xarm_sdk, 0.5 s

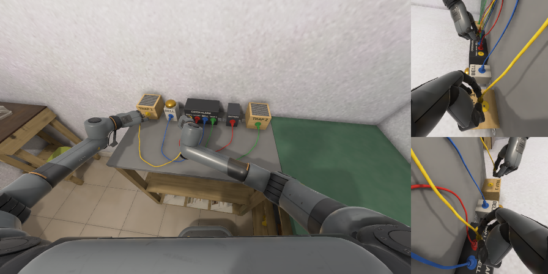R 621 61 916, 65 -42 -64, 54 84 0, 0, tips 14 35 107, 25 58 110, 6 45 63, -14 43 56. L 666 345 915, 76 5 -65, -25 94 -23, 1, tips 15 -34 107, 25 -57 110, 6 -45 63, -14 -43 56. Camera 126 0 1447, 61 -1 -79, -1 -100 0
right.set_servo_cartesian([620.8, 61.5, 915.9, -179.8, 50.3, 147.4])
right.set_gripper_position(0)
right.move_thumb(13.9, 35.0, 107.3)
right.move_index(24.9, 57.6, 109.9)
right.move_middle(5.6, 45.2, 63.3)
right.move_ring(-13.6, 42.9, 56.4)
left.set_servo_cartesian([666.0, 344.6, 915.2, -160.9, 46.5, -150.9])
left.set_gripper_position(5)
left.move_thumb(15.3, -34.4, 107.3)
left.move_index(24.9, -57.5, 109.9)
left.move_middle(5.6, -45.4, 63.3)
left.move_ring(-13.6, -43.0, 56.2)

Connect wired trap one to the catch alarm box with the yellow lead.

right.set_servo_cartesian([652.2, 89.0, 912.4, -178.4, 49.0, 164.3])
right.move_thumb(22.9, 58.0, 93.3)
right.move_index(22.9, 34.6, 90.9)
right.move_middle(5.6, 45.5, 63.2)
right.move_ring(-13.4, 42.2, 56.1)
left.set_servo_cartesian([687.8, 342.9, 912.9, -159.8, 46.4, -163.6])
left.set_gripper_position(0)
left.move_thumb(21.8, -49.4, 99.8)
left.move_index(23.9, -40.0, 96.9)
left.move_middle(5.6, -45.5, 62.9)
left.move_ring(-13.5, -42.8, 55.8)
